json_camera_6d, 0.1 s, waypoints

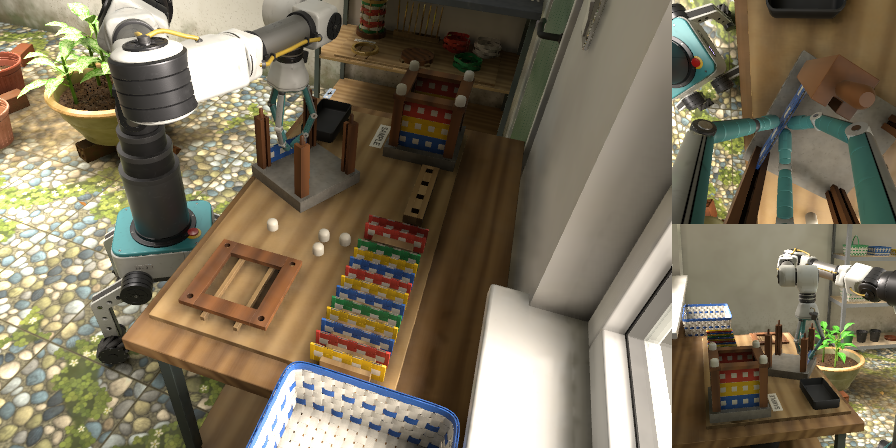R -106 -179 1138, -6 72 69, 67 54 -51, 8, tips 0 -12 199, 8 6 198, -7 6 199. Base. Camera 1481, 5 -75 -67
{"arm": {"position": [-0.106, -0.179, 1.138], "rotation": [0.743, -0.425, 0.516, 0.666, 0.542, -0.512], "gripper": 0.008, "thumb": [0.000, -0.012, 0.199], "index": [0.008, 0.006, 0.198], "middle": [-0.007, 0.006, 0.199]}, "base": [0.000, 0.000, 0.000]}

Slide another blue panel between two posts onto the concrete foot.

{"arm": {"position": [-0.099, -0.230, 1.082], "rotation": [0.744, -0.417, 0.522, 0.665, 0.540, -0.516], "gripper": 0.014, "thumb": [0.000, -0.012, 0.199], "index": [0.011, 0.007, 0.199], "middle": [-0.011, 0.006, 0.199]}, "base": [0.000, 0.000, 0.000]}
